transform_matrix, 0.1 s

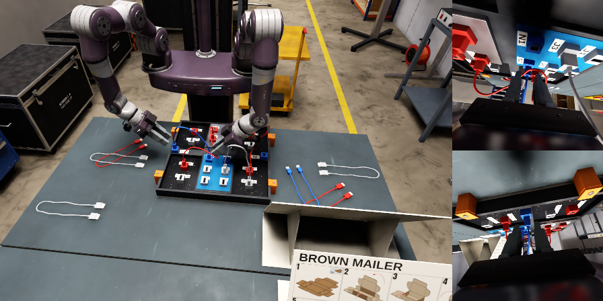R 322 -111 107, 2 72 -70, -100 1 -1, 28. L 365 93 109, -1 -65 -76, 100 -1 0, 27. Base. Camera 1129 198 837, -72 -7 -69, -9 100 0
right matrix: -0.002 -1.000 0.016 0.322 -0.698 0.013 0.716 -0.111 -0.716 -0.010 -0.698 0.107; gripper: 0.028
left matrix: 0.013 1.000 -0.006 0.365 0.756 -0.014 -0.655 0.093 -0.655 0.004 -0.756 0.109; gripper: 0.027
base: 0.000 0.000 0.000

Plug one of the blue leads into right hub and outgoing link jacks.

right matrix: 0.115 -0.993 0.037 0.326 -0.685 -0.052 0.727 -0.126 -0.720 -0.108 -0.686 0.120; gripper: 0.032
left matrix: 0.017 0.998 0.062 0.372 0.793 0.025 -0.608 0.109 -0.608 0.060 -0.791 0.133; gripper: 0.035
